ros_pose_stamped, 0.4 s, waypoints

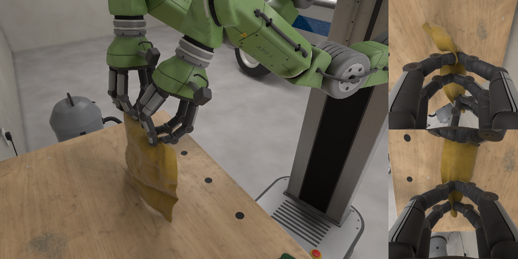R 687 -198 1066, 17 10 -98, 98 -8 16, 0, tips 18 -2 147, 18 6 148, -18 6 147, -18 -8 147. L 709 -99 1062, 44 -19 -88, 80 -36 48, 0, tips 18 11 145, 18 -3 141, -18 -4 142, -18 5 142. Camera 943 247 1364, -56 -59 -58, -71 70 -3
right_pose: {position: {x: 0.6873, y: -0.1982, z: 1.0659}, orientation: {x: 0.729, y: 0.677, z: 0.098, w: 0.020}}
right_gripper: {position: 0.0000}
right_thumb: {thumb_x: 0.0184, thumb_y: -0.0023, thumb_z: 0.1471}
right_index: {index_x: 0.0184, index_y: 0.0065, index_z: 0.1485}
right_middle: {middle_x: -0.0184, middle_y: 0.0063, middle_z: 0.1471}
right_ring: {ring_x: -0.0184, ring_y: -0.0077, ring_z: 0.1472}
left_pose: {position: {x: 0.7088, y: -0.0988, z: 1.0625}, orientation: {x: 0.812, y: 0.530, z: 0.137, w: 0.204}}
left_gripper: {position: 0.0000}
left_thumb: {thumb_x: 0.0183, thumb_y: 0.0114, thumb_z: 0.1445}
left_index: {index_x: 0.0184, index_y: -0.0034, index_z: 0.1407}
left_middle: {middle_x: -0.0184, middle_y: -0.0044, middle_z: 0.1418}
left_ring: {ring_x: -0.0184, ring_y: 0.0051, ring_z: 0.1416}

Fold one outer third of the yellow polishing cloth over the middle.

right_pose: {position: {x: 0.6317, y: -0.1840, z: 1.0315}, orientation: {x: 0.728, y: 0.678, z: 0.096, w: 0.016}}
right_thumb: {thumb_x: 0.0184, thumb_y: 0.0294, thumb_z: 0.1247}
right_index: {index_x: 0.0184, index_y: -0.0404, index_z: 0.1116}
right_middle: {middle_x: -0.0184, middle_y: -0.0363, middle_z: 0.1135}
right_ring: {ring_x: -0.0184, ring_y: 0.0357, ring_z: 0.1137}
left_pose: {position: {x: 0.6534, y: -0.0849, z: 1.0285}, orientation: {x: 0.817, y: 0.529, z: 0.124, w: 0.193}}
left_thumb: {thumb_x: 0.0181, thumb_y: -0.0141, thumb_z: 0.1295}
left_index: {index_x: 0.0184, index_y: 0.0246, index_z: 0.1223}
left_middle: {middle_x: -0.0184, middle_y: 0.0245, middle_z: 0.1224}
left_ring: {ring_x: -0.0184, ring_y: -0.0239, ring_z: 0.1223}
